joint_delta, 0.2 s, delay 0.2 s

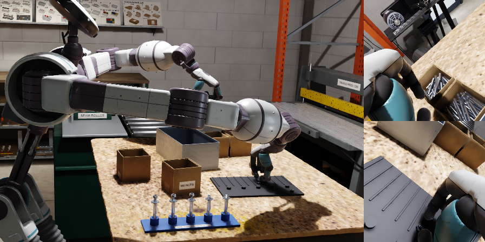R joints 110 22 -105 64 132 -66 -80, 802 -12 25, 1 -4 -100, -33 94 -4, 8, tips 24 38 133, 26 78 135, 9 54 93. L joints 128 84 -98 122 73 -68 41, 617 423 221, 0 0 -100, -100 0 0, 8, tips 24 -38 133, 26 -79 136, 9 -54 93. Torso joints 497. Base. Camera 481 -1726 615, 1 98 -21, 100 0 4

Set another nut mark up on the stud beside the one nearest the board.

R494499489500508515489501t500500500i500500500m500500500 L500500500500500500500499t500500500i500500500m500500500 B500500500
